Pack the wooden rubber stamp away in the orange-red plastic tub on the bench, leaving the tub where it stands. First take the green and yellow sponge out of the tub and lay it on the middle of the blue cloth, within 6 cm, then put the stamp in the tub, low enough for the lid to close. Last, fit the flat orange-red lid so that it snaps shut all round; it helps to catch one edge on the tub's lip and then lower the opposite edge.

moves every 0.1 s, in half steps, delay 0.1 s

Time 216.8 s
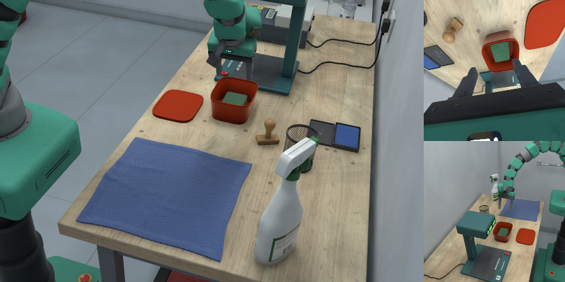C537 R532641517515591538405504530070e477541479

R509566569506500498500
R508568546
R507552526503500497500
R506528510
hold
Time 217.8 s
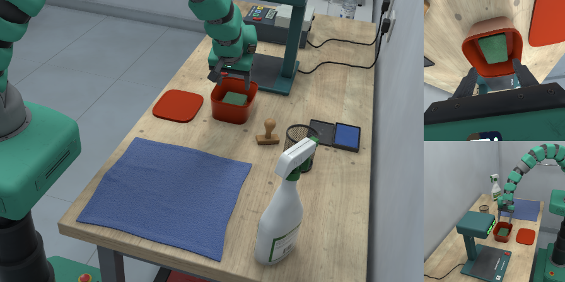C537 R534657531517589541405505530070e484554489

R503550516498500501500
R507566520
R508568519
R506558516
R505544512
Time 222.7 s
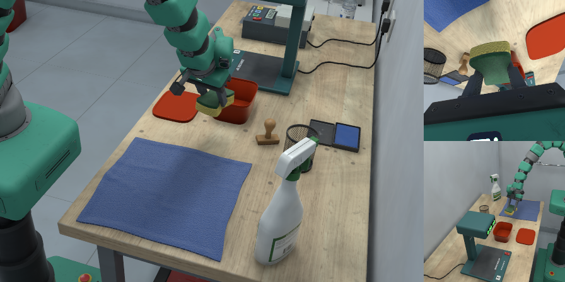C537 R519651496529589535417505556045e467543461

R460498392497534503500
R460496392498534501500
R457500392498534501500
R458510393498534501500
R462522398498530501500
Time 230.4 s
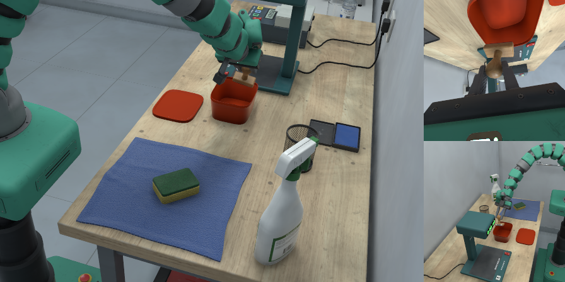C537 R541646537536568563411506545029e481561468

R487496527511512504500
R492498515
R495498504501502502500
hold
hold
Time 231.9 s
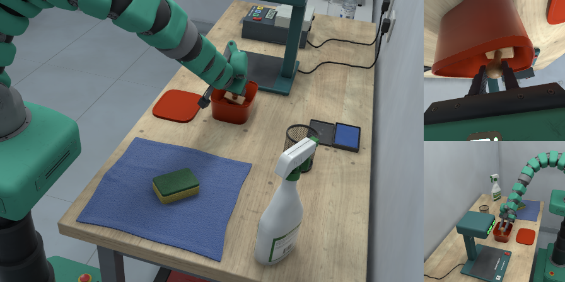C537 R538668540539568562415501552029e484582466

R482528473475500517500
R485528476473500518500
R490530485472500516500
R493532492473500515500
R496530495478500514500
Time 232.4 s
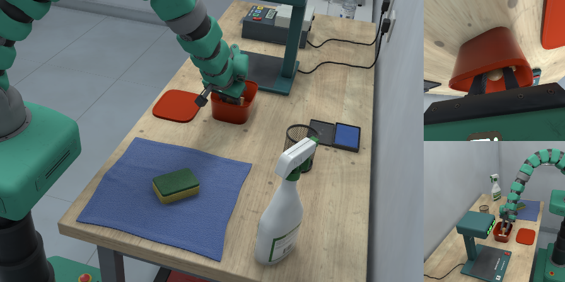C537 R534675534528584545415500553030e488570483

R497522497482500510511
R502508499
hold
R500496500500500500500
hold
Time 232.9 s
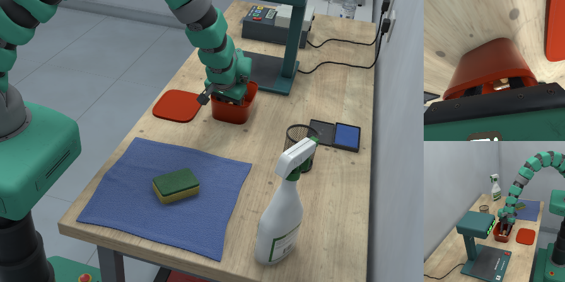C537 R534680533522591535415500553041e490570496

R500498500
hold
hold
R499478498
R497454497
R497426497
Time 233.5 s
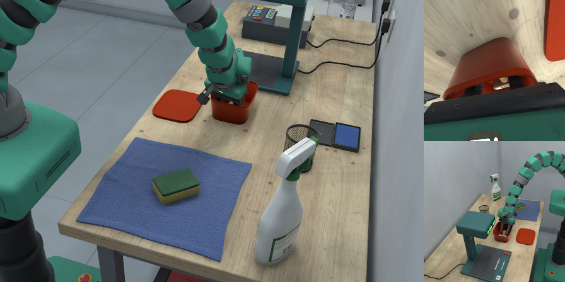C537 R534679533522591534415500553041e489569497

R496412495
R487410498492498497500
R475422498482496492496
R463454503474494488500
R459476504470494484493
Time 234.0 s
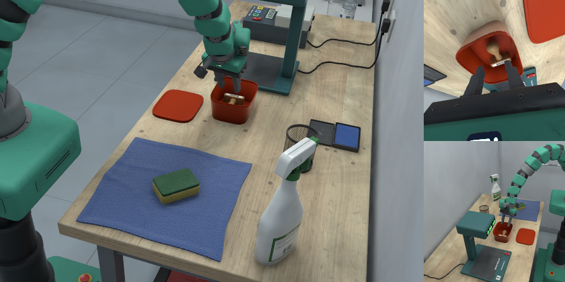C537 R530659532524592529414506551041e477553501

R457494505469492485500
R456500504469492485500
R456498504467494483500
R454496505467494483500
R451504505467494483500
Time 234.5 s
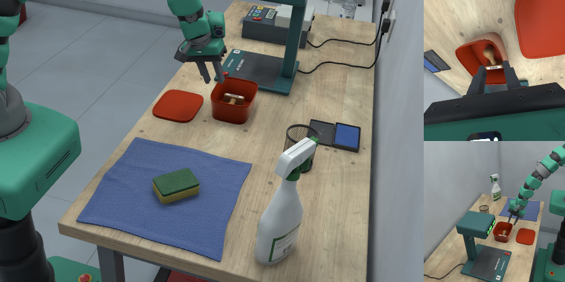C537 R519657534537593506414531541034e455551524

R447512506469494485497
R438526508474494488500
R437540509482496492497
R450540509
R466532506
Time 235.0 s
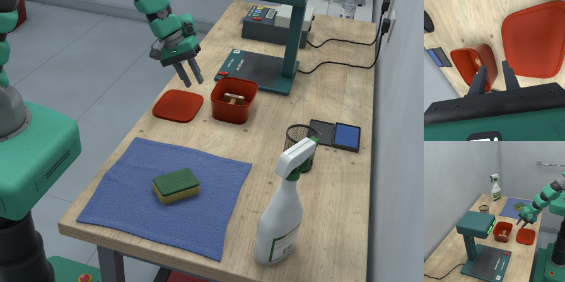C537 R505662536548587486418550526031e430563543

R482518500
hold
hold
hold
R498514501
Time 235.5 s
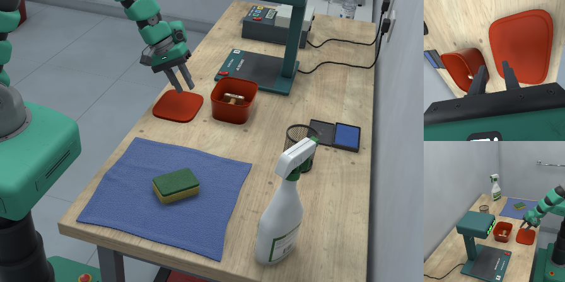C537 R500667537548586485418551526031e427566546

R498530504
R498542504
R498544504500498500500
R500536503
R498524501
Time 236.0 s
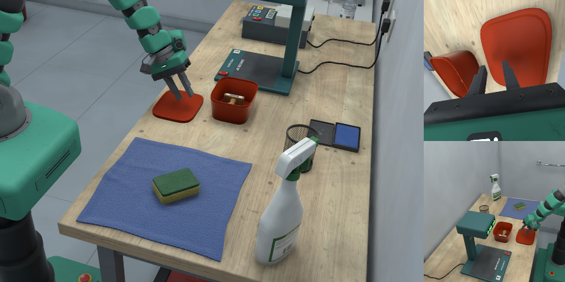C537 R500675538548586485417550526031e429572548

R486510502
R471504506
R459502511500500503503
R458502512500500503503
R459502511
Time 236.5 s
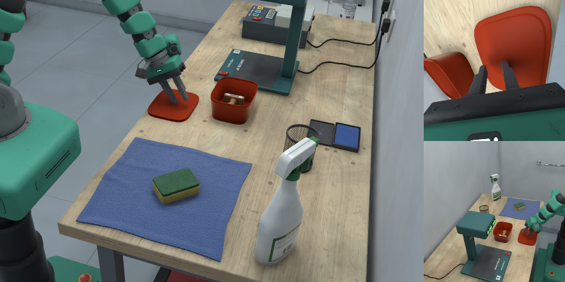C537 R496678539548587485417550525030e426574550

R464502507
R479504503
hold
hold
hold
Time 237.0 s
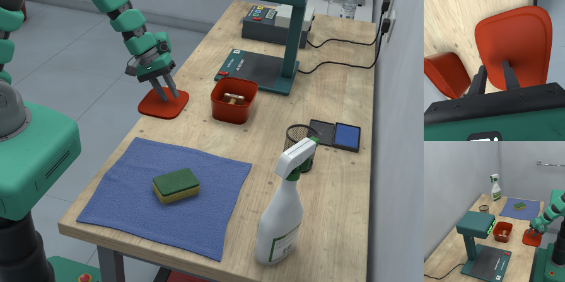C537 R489678542548587486417550525032e420574552

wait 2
R496482498499502498500
R490466501498502494500
R474468504494500484500
R464484507491500471500
R461492513490500467500
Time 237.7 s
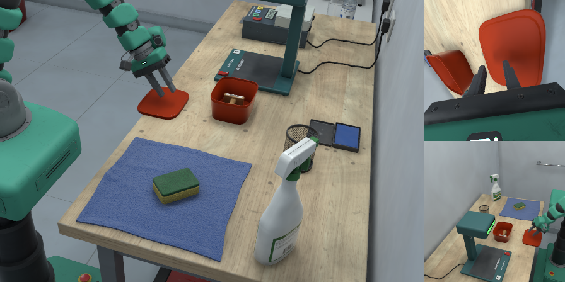C537 R486673542554582483421557524033e411574552

R464494513491500468500
R464498510491500471500
R464500510489500472500
R465496509492500472500
R461496510492502470500
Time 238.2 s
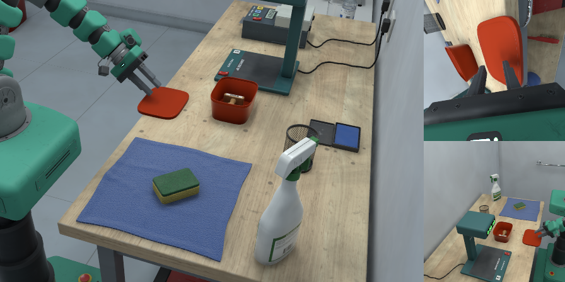C537 R475673546576561477442579517033e379594555

R457498511490502467500
R456498517489500462500
R459502514489500462500
R468510509489502462500
R481520503489502462500
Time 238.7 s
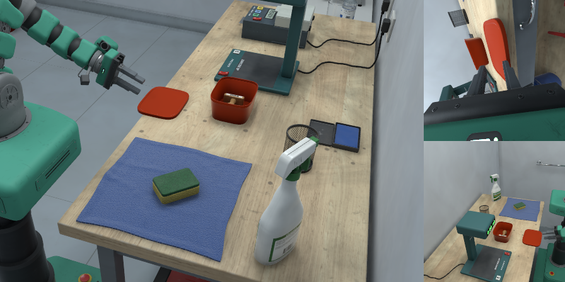C537 R465673549590534473467594510033e366605557

R493530501490500464500
R503534497490500467500
R504530499492502472500
R505520496495502478500
R503512497497500487500
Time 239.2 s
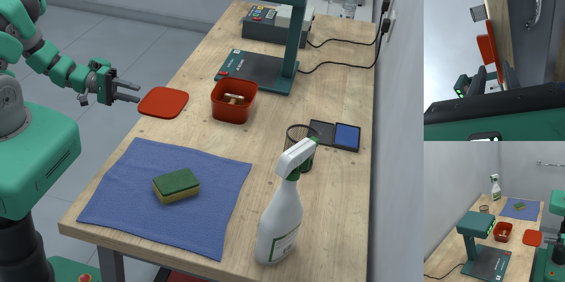C537 R464681549596504471496600501033e372624563

hold
hold
hold
R513498494e512500516
R528498489500502500500e528500523
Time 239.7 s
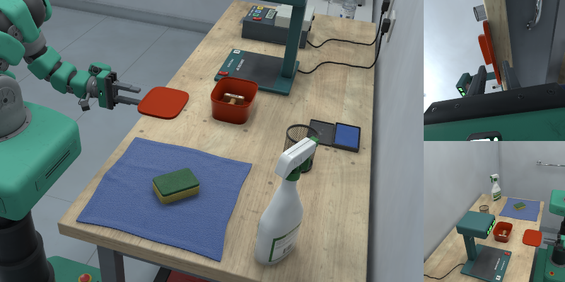C537 R466682549596500471500600500033e376628565

R534498487e534500521
R531496490e531500515
R518496493e518500511
hold
hold
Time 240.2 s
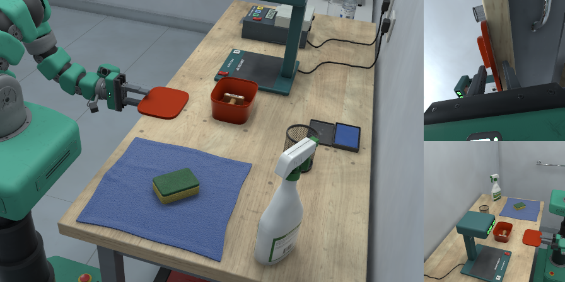C537 R472682546595500470500600500033e382628569

R500498500500500500474
R500498500
hold
hold
hold
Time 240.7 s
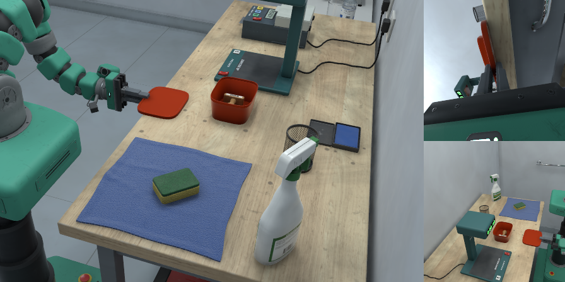C537 R472682547595500470500600500009e382628569

hold
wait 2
R499476498501500502500
R500450500
R499416498501500502500
R503400497501500504500
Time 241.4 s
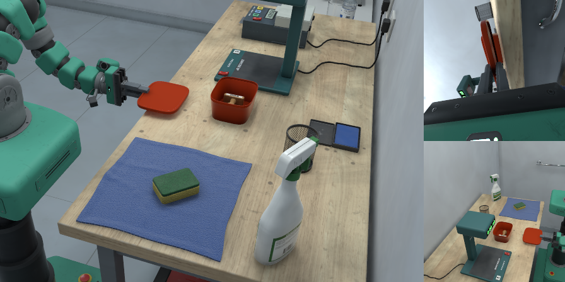C537 R472676547595501470499600501009e380624569

R514388498501500504500
R533394495501500507500
R563422493502500509500
R590454491505500512500
R610478490505502515500e600456496
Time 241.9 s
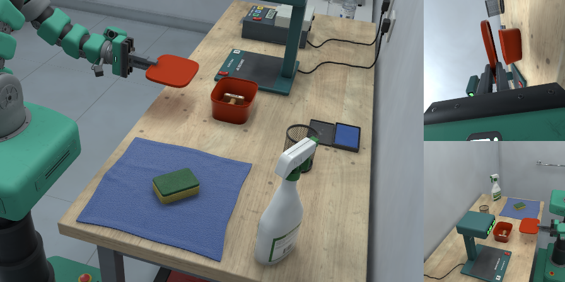C537 R484652546595510470491600503009e382599564

R614492489505500515500
R616500488505498515500
R614502489505498515500e623470489
R613504487503498513500
R606508485503498510500
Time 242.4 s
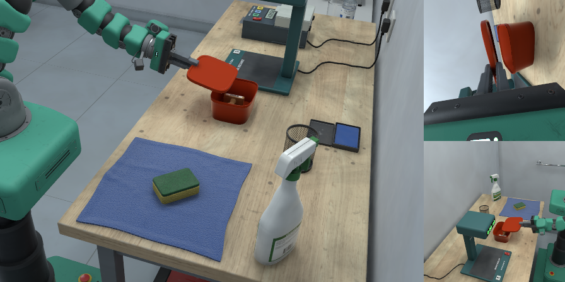C537 R510651543592523469479597507009e406591562

R581510483
R553512488
R526508493
hold
R500498497
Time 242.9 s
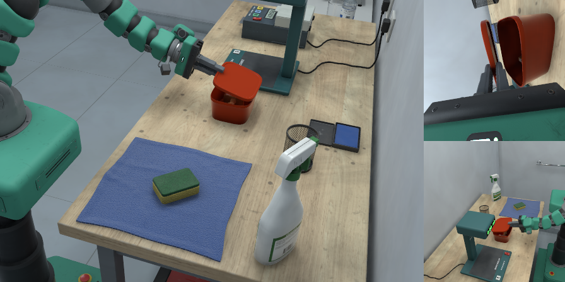C537 R526653540592526470475597508009e425591558

hold
R502500499
R502510499501498502500
R503522497
R502524499e514518504
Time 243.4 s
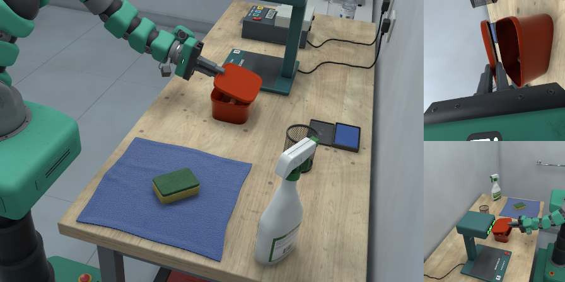C537 R526656540592527472475596508009e426593558

R500520500500498497500
R496514501499498493500e505522509
R490512501498500491500e502524511
R491510502496500493500e501524510
R494504500499500493500e501520507
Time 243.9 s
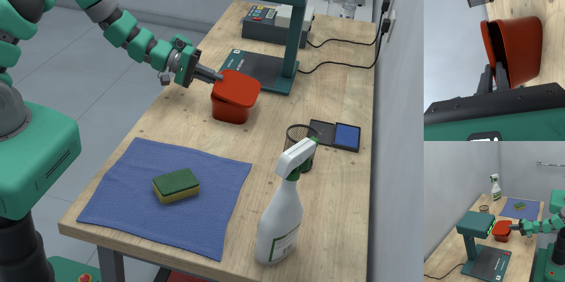C537 R525660540593522472479598507009e427597559

R496502498499500496500e501514504
R497500500
hold
hold
R500494497501500502508
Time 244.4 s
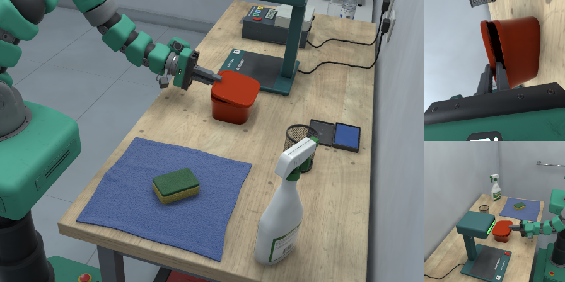C537 R525661540594519472482598506009e426600560

R500490497
hold
R498496501
R490498503
R480496504
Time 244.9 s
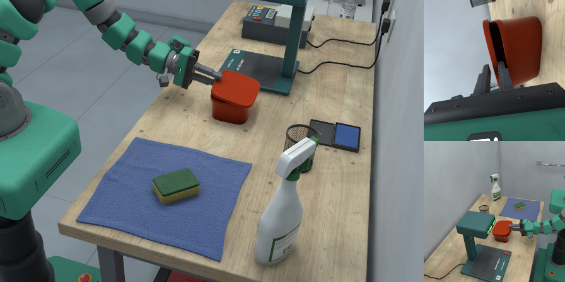C537 R525660540594520472482598506017e426599560

R472496508
R472494508
R480476507500500503500
R490456503500498506496
R509460498502492517500
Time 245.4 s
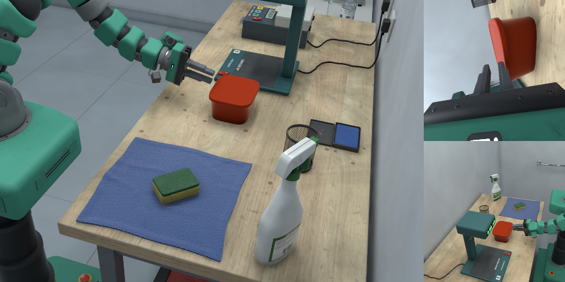C537 R519657542594521472480598506017e420597561

R525478495502486527492
R533490490503484534500
R533498490502482536500
R533500490503482537500
R531502490503482537493
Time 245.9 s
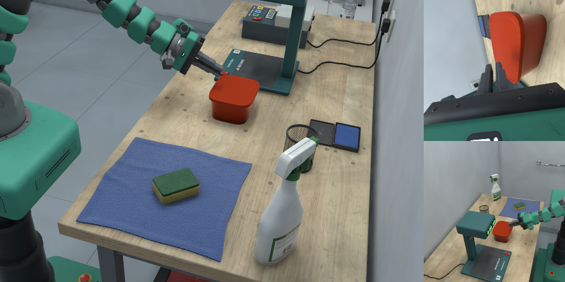C537 R526653541588544485456590504007e423583554

R531500490504482536500
R529500491503482534500
R523500493502484527500
R516498497503490519500
R511496498502492514500
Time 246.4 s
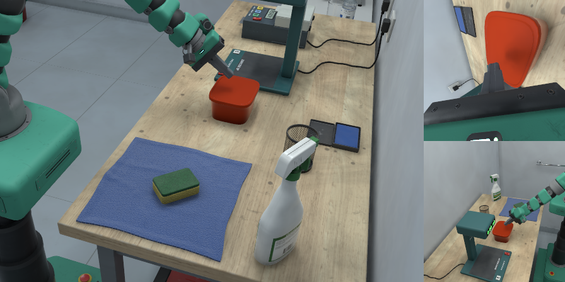C537 R532654539574568497432574497000e440568542

R511496498503492513500
R511496498502494511500
R513496500502494511500
R511502498502492514500
R510502494502494514500
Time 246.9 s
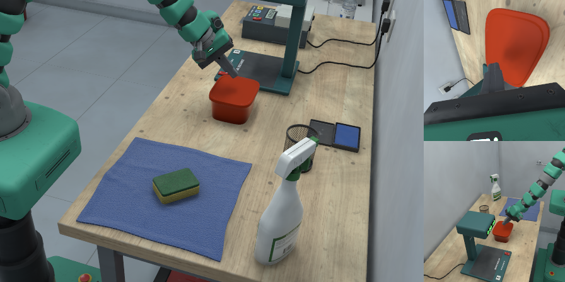C537 R535654539565576503425566494000e456556529

R510502497500494513500
R510504494500492513500
R506516495499492511500
R506528495499496508500e523520490
R504522499e509516508
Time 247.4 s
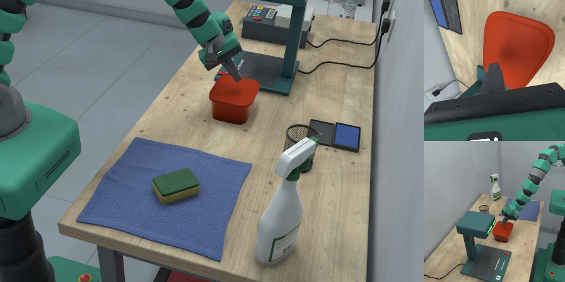C537 R538658537555583507418556490000e472555512

R502506499
R499496498
hold
hold
hold
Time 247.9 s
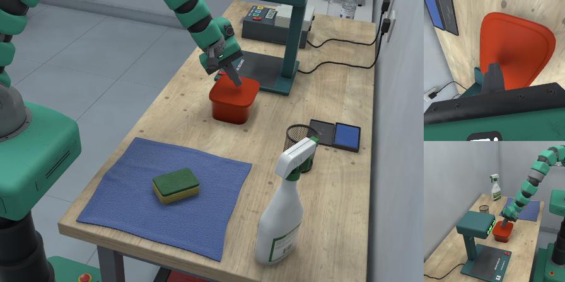C537 R538659537555583507418556490000e472556512

hold
R500496500
hold
R500496500
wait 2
R498506501
R498516501
R498522501
R499520498
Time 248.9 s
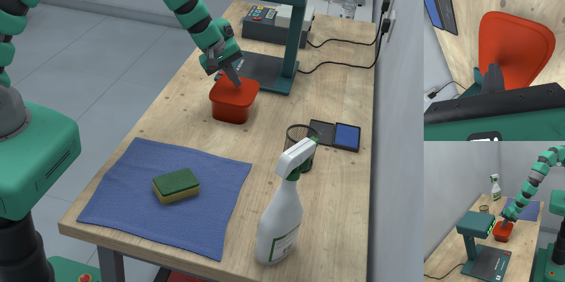C537 R538661538555583507418556490000e472557514

R499518498
R499520498
R499524498
R499528498
hold
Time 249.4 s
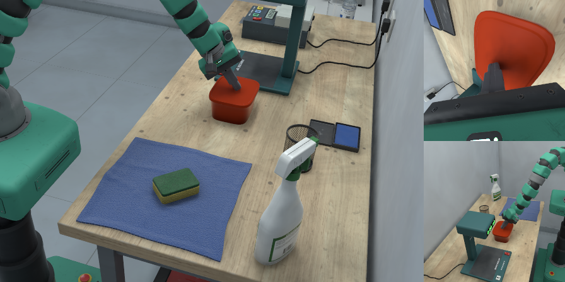C537 R538664538556582507418557490000e471559519

hold
hold
R499504498
R500482497498500504510
R497448497500500503507
